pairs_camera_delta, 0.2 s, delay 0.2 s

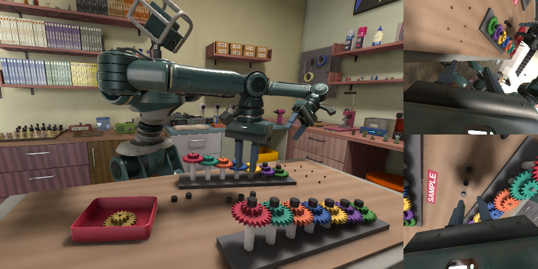R 117 82 522, -2 98 22, -79 -15 60, 29. L 362 -11 780, -61 78 -16, -65 -60 -46, 60. Base. Camera 278, 2 -98 -20

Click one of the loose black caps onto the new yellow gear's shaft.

R: position x=+22 y=+45 z=+0 rotation rx=-0.3 ry=+0.1 rz=-0.4 | L: position x=+0 y=+0 z=+0 rotation rx=+0.1 ry=+0.1 rz=+0.0 | base forward=+0 left=+0 turn_left=+0.0
